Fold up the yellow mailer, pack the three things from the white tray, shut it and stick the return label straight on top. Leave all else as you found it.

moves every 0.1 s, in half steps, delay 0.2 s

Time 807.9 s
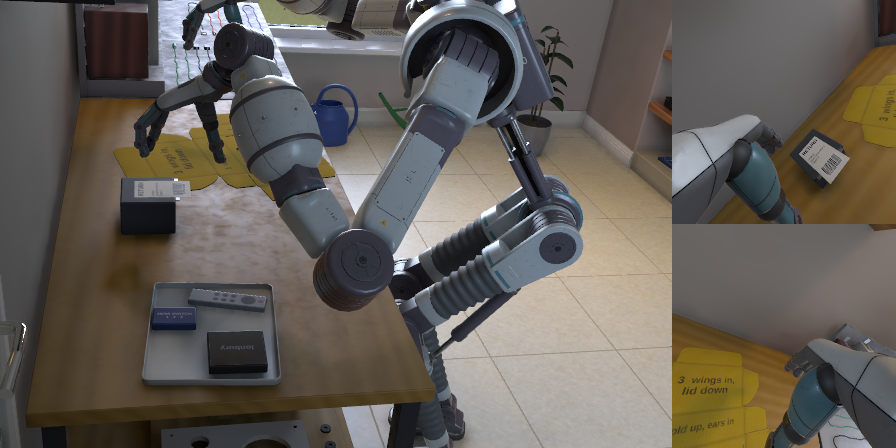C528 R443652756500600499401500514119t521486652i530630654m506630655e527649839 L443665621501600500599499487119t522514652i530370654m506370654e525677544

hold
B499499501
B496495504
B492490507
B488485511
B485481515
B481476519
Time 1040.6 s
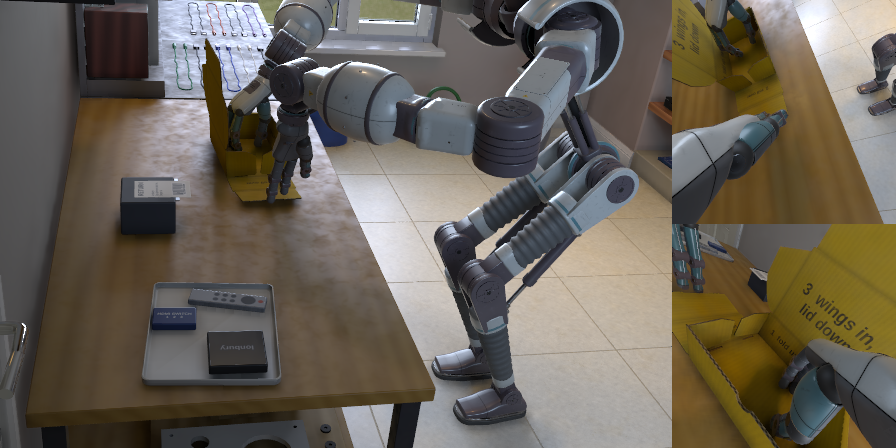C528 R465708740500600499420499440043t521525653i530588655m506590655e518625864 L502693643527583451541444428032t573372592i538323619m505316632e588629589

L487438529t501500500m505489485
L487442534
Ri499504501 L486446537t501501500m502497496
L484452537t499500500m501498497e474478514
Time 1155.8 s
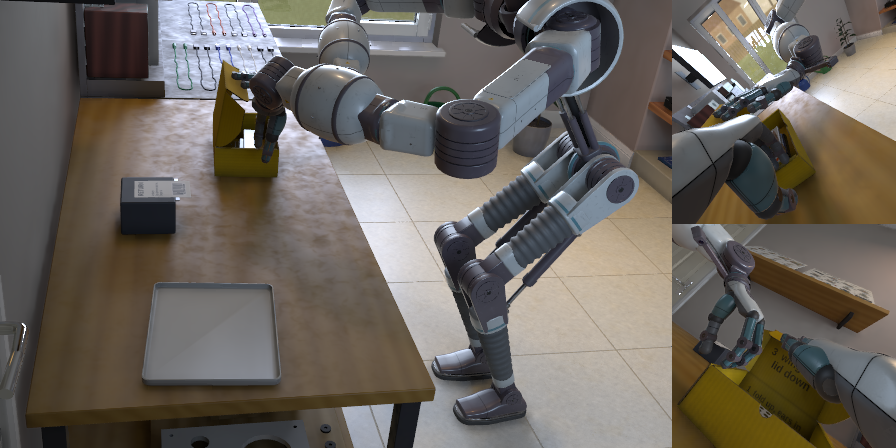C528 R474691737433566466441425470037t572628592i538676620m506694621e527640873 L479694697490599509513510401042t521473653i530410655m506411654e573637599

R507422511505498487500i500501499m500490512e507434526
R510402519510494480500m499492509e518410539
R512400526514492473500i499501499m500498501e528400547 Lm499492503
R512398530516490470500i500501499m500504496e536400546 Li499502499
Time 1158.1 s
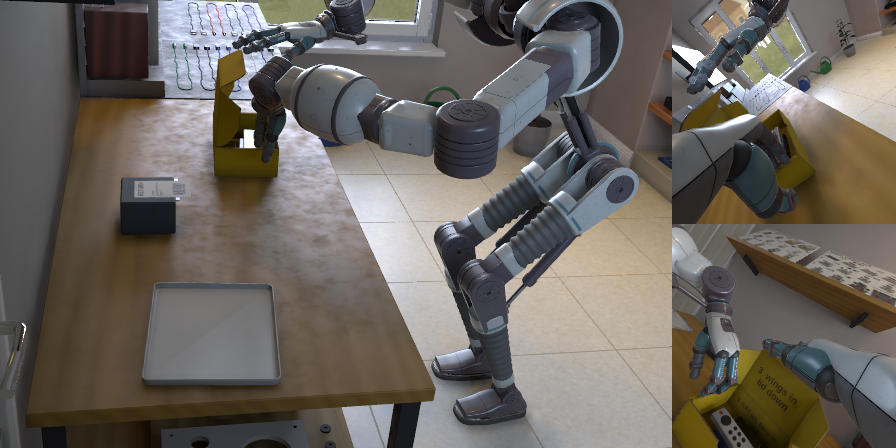C528 R480662744454584472428446456062t597575627i532651643m506663645e535612885 L479694697490599509513511401045t521473653i530412655m505404657e573637599

Rt445450505m500479504 Lm501507498
Rt475478496i500495502m500484501 Lm501507498
Rt488491497m500490501 Li500499500
Rm500492501 Lm500502499
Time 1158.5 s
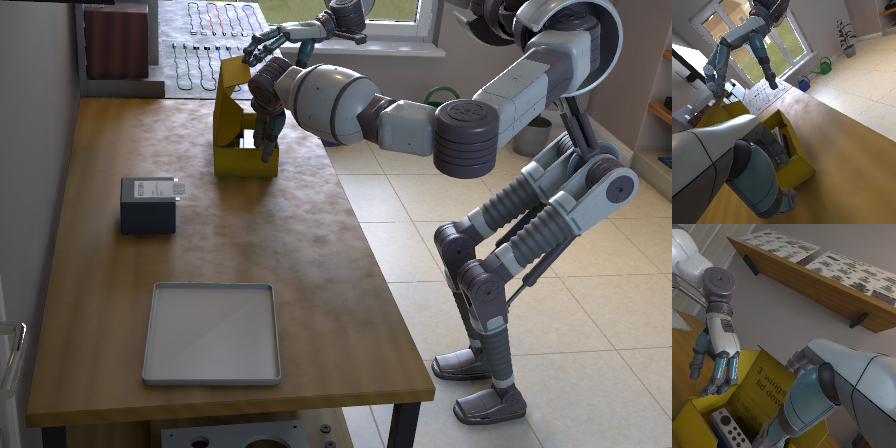C528 R480662744454584471429446456119t527490653i530630653m506631654e535612885 L479694697491599509513511401042t521473653i530412654m506409656e573637599

Lm500502499
Rm500498500
Ri500501500m501500500 Lm500503499
Rm500501500 Li501498501
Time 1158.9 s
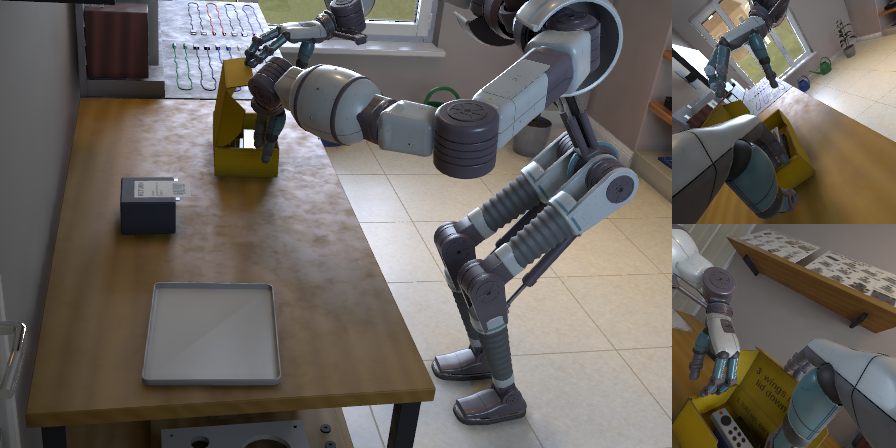C528 R480662744454584471429446456119t521486652i530630654m506625655e535612885 L479694697491599509513511401042t521473653i530412654m506409655e573637599

Rm500502500 Lm500503498
Rm500503500 Lm500504498
Rm500503500 Li500497502
Rm500503500
Lm500504499
Lm500499501
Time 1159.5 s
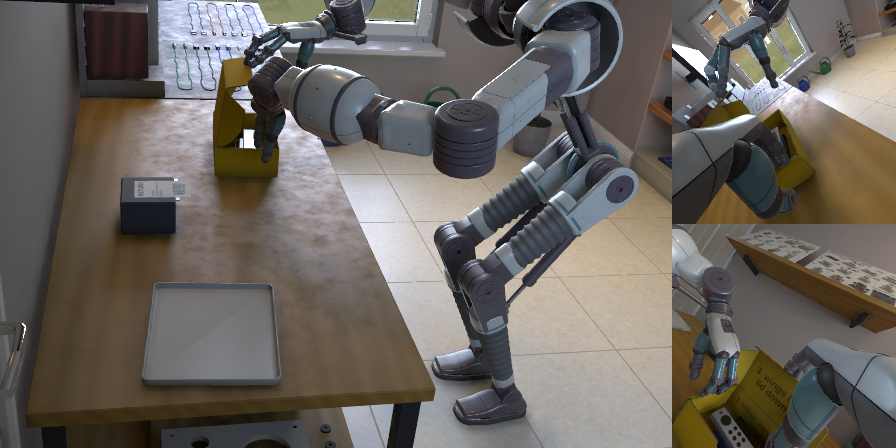C528 R480662744454584471428446456119t521486652i530628654m506629655e535612885 L479694697491599509513511401041t521473653i530412654m506411654e573637599

Ri500502499 Li501497501
Lm500498501
Ri500503499
hold
hold
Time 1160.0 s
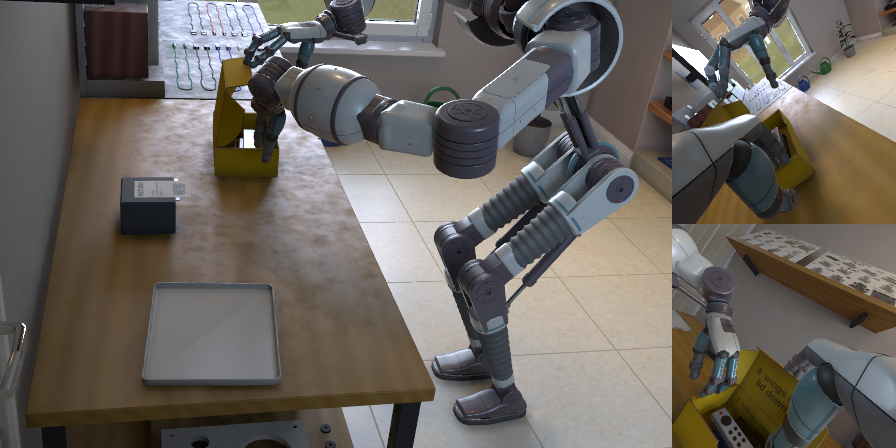C528 R480662744454584471428446456119t521486652i530627654m506630655e535612885 L479694697491599509513511401041t521473653i530411655m506411654e573637599

hold
R494468504i500499500 L504480495e500478496
R490440509t500506502i500497501 L507440492496498500500t500501500i500496500m500499500e507458488
R488438510501498498500t500510501i500494501 L512406492501486503500t500503500i500497499m500497500
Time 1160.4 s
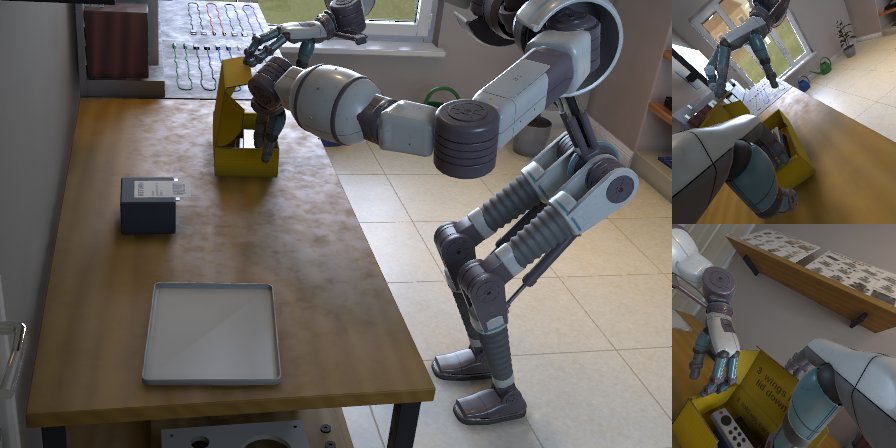C528 R479660744454584471428446456119t521486652i530631653m506630655e536612885 L480693696491599509513510401043t521473653i530409656m506411654e573636599

R489460507504494495500t500513501i500492501 L518404492507472503500t500501500i499501499m500499500
R487474506505492493500t500512500i500490501 L518408492511466504500t500504500i500499500m500496500
R483478504505492493500t500510500i500490500 L514410490513464505500t500502500i499500500m500499500e551460466
R483480506505494493500t500510500i500490500 L510412491514464503500t500505500i500496500m500495500e548456469
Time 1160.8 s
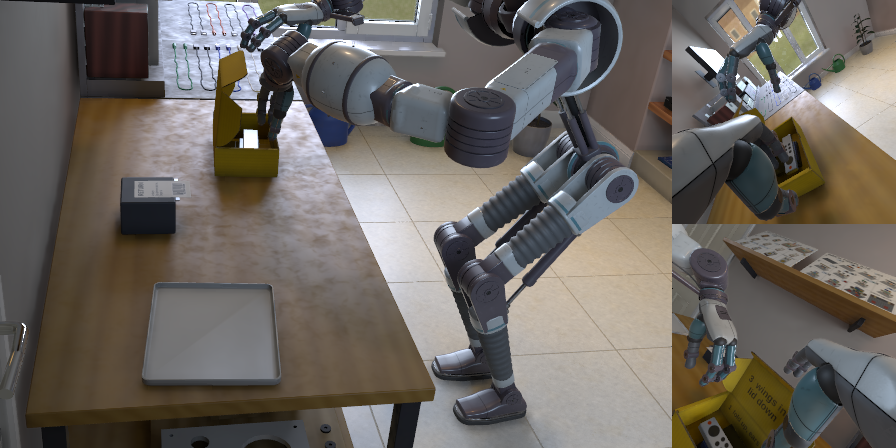C528 R477651746457586472429449452106t521499653i530621655m506630655e538605887 L482674695487599511529514405046t521475653i530408655m506409654e580628593

R483478506505494493500t500511500i500489500 L500416494514464503500t501501500i500499500m500499500
R483480506505494493500t500508500i500489500 L482430497512462502500t501504500i500497500m500496500
R479480509504494495500t500507500i500489500 L461442501511462504500t500504500i500497500m500497500
R477486511504494495500t500505500i500490500 L443458504511462504500
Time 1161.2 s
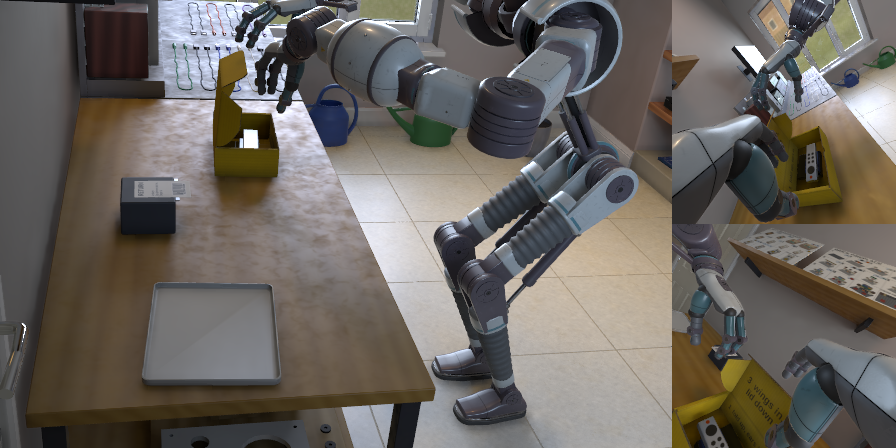C528 R474646747463589473429454447087t521512653i530608655m506630655e540601888 L481657694482597516552523418052t521478653i530406655m506405654e587620588

R474488512504494495500i500496500e506478500 L429466508509462503500t500502500e468478518
R472490511504496495500i500497500 L422470509510462502500e457478524
R469488514503496497500 L418472508509462503500e456480526
R467492515501496496500t500501500 L420474509509462503500e453490529
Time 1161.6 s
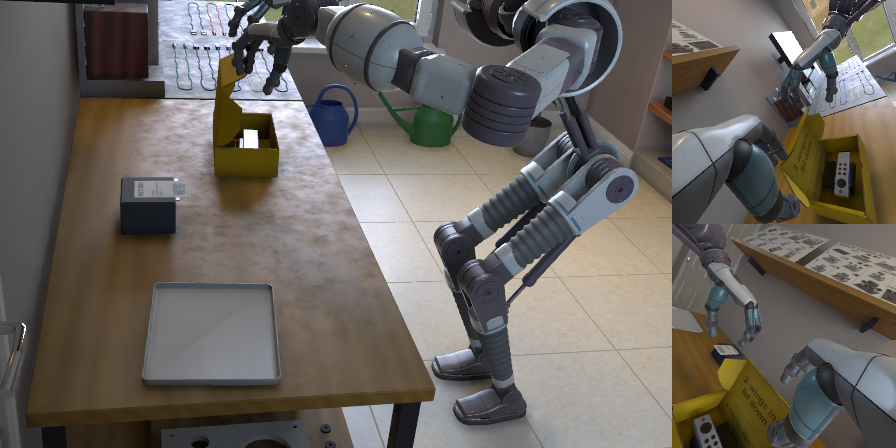C528 R469643749467591474429458443078t522516653i530599655m506630655e541597888 L468648695476596517572529437059t521482653i530403655m506402654e581615591

R466494517501496496500t500497500 L424474508507464503500e455496528
R465500519501498496500t500510499i500492499m500495500 L451486505503476503500e469500520
R461496518503498497500t500498500i500499500m500499500 L478494501501490503500
R464498516503496497500t500501500i500501500m500496500 L498502499
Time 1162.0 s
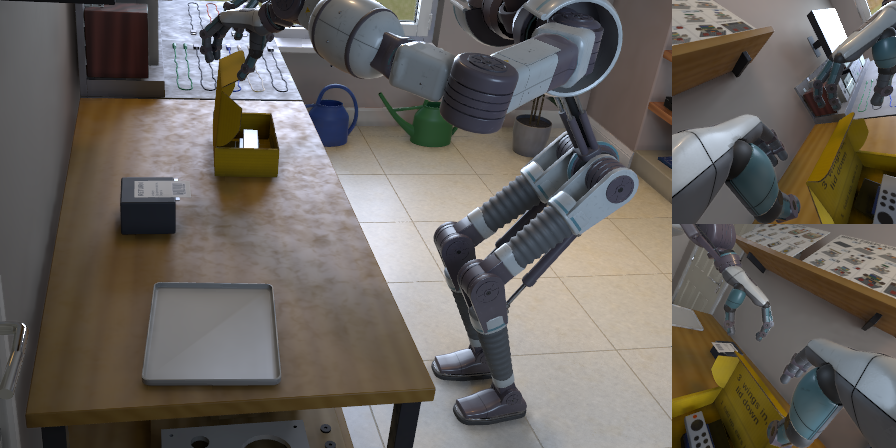C528 R462642752470592474430460441076t521517653i530597655m506630655e541595888 L453643696471594516584533456059t521482653i530403655m506402654e573613597

R464496516m500494500
R463496518501498498500m500491500
R461498520503498497500m500489500
R461496518m500489500
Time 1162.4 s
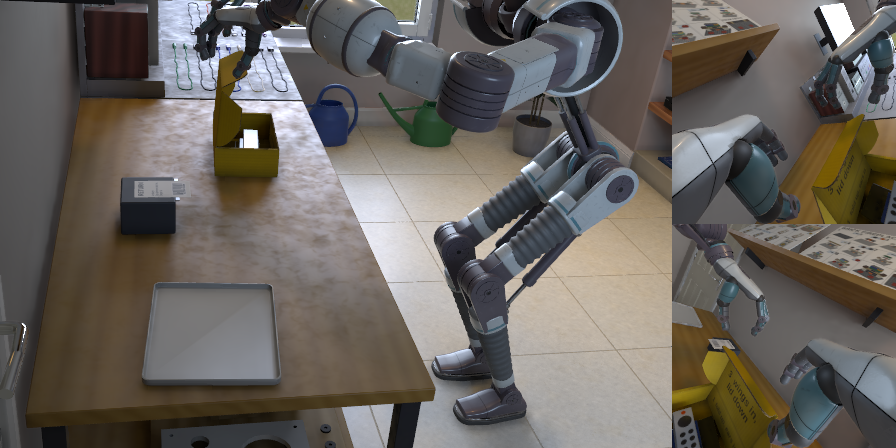C528 R455642756472593475430463439072t521517653i530598655m506622655e541594887 L453643696470594516584534457059t521482653i530403655m506402654e573614597

R464496516503498499500m500489500
R463498518501496496500m500489500
R466498517m500489500
R477498511501498498500i500499500m500493500e495490492
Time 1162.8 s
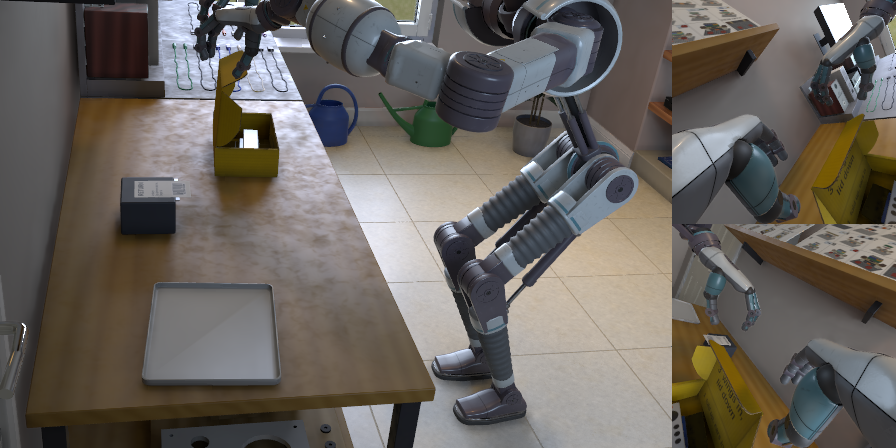C528 R447641760475594476431465437065t522518653i530598655m506609655e540592886 L453643696470594516584534457059t521482653i530403655m506402654e573614597

Rt501521497i500486498m500495499
Rt500499500i500501500m500499500
Rt500497500i500503500m500496500
hold
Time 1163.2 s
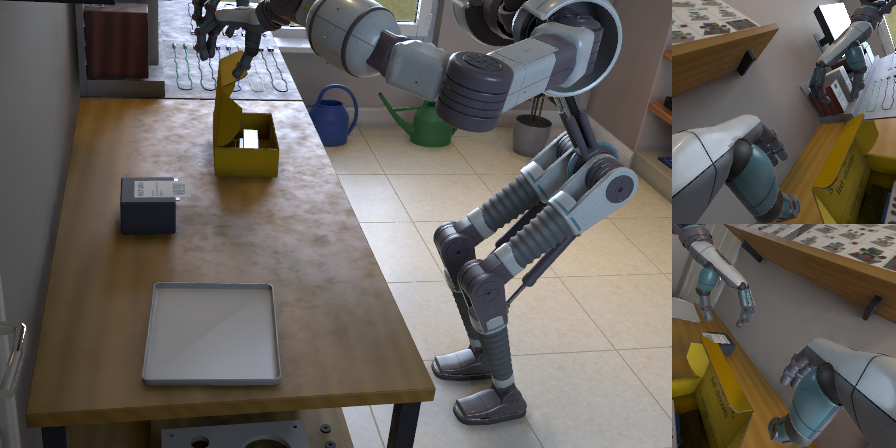C528 R444641761476594476431466436046t522528652i530590654m506601654e539591885 L453644696470594516584533457059t521482653i530403655m506402654e573614597

hold
R501500503
R501498503 L498502499
hold
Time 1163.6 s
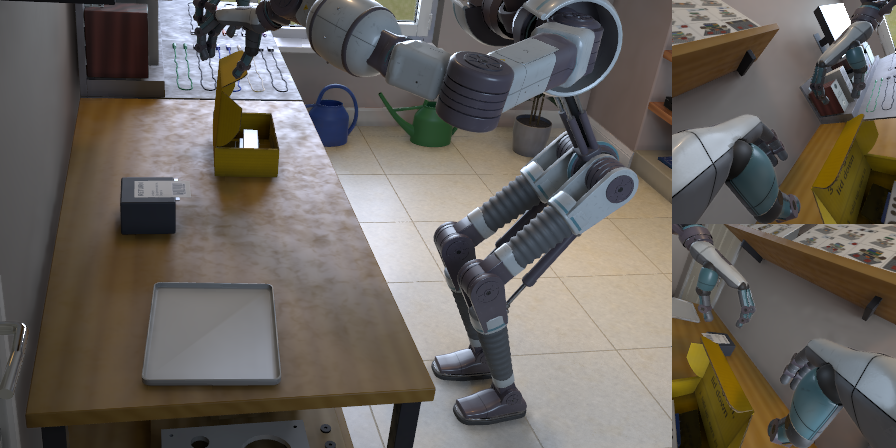C528 R444641761476594476431466436059t521518653i530598654m506598654e539591885 L453644696470594516584533457059t521482653i530403655m506402654e573614597

hold
hold
R500548494 L496546499
R502594490e483530494 L494592500e497542501
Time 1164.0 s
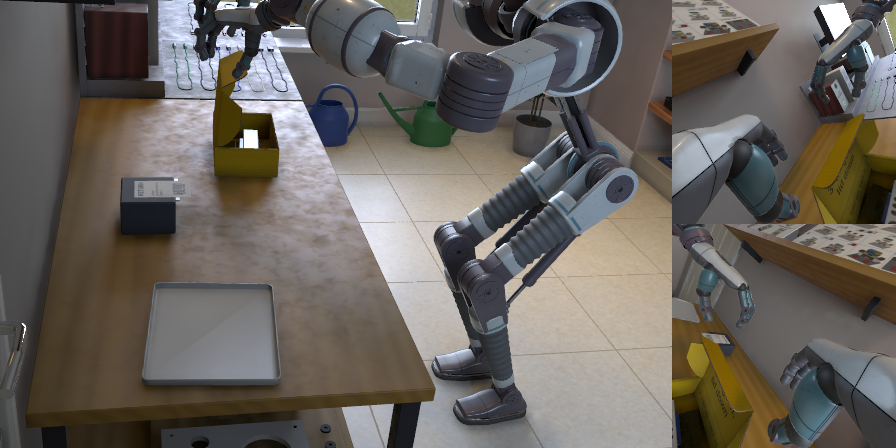C528 R444640761476594476431466436059t521518653i530598654m506598654e539591885 L453644696470594516584533457059t521482653i530403655m506402654e573614597

R500624489e481542493 L492624499e499554502
R500612494e485544494 L495612502e501552503
R514574492e490534498 L509574510e504538500
R527528484 L521526523
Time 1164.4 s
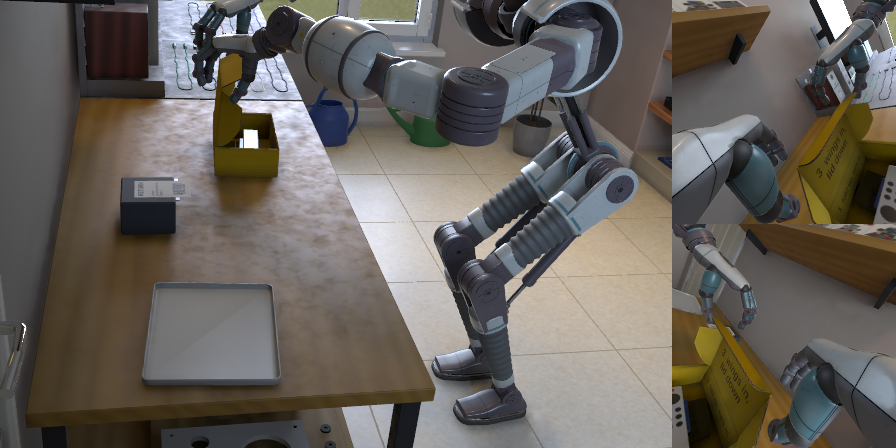C528 R444661759476594476431466436059t522518653i530598654m506598654e536599884 L452665696471594516584533457059t521482653i530403655m506402654e573623597

R532502478 L526498529
R529500474 L522500534
R522502470 L513504535
R520506469500500500500 L511508534499500502500
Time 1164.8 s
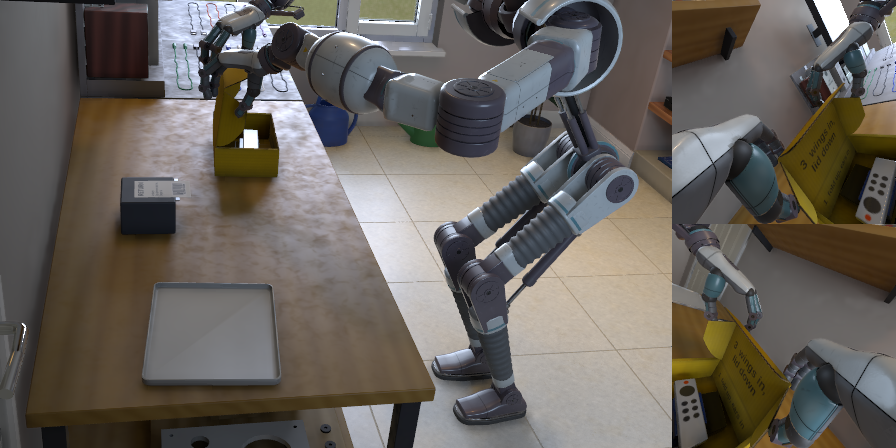C528 R449665756475594476431466436059t521518653i530598654m506598654e535602884 L456668701470594516584534457059t521482653i530403655m506402654e572626598

R525512479499500508500 L517512523499500508500
R533520493498500516500 L529520515498500516500
R536528501495500524500 L535528509497500525500
R537530503495500530500e526566529 L536530507495500530500t502500500e540562485
